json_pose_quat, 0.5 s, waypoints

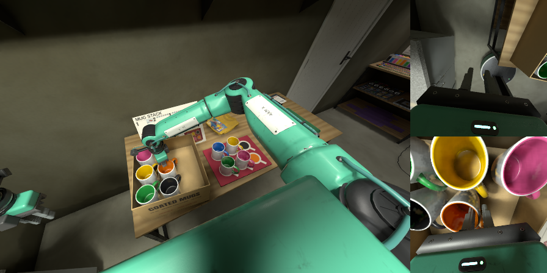R 549 33 186, 0 0 -100, 98 20 0, 17. L 408 405 311, 0 0 -100, 1 -100 0, 26. Base. Head -22 48. Camera 129 -27 800, 62 -25 -74, -37 -93 0
{"right": {"position": [0.549, 0.033, 0.186], "rotation": [0.002, 0.633, 0.774, 0.001], "gripper": 0.017}, "left": {"position": [0.408, 0.405, 0.311], "rotation": [0.002, 1.000, 0.005, -0.002], "gripper": 0.026}, "base": [0.000, 0.000, 0.000], "head": [-0.383, 0.838]}

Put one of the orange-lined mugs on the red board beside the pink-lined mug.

{"right": {"position": [0.549, 0.032, 0.186], "rotation": [0.001, 0.633, 0.774, 0.005], "gripper": 0.000}}
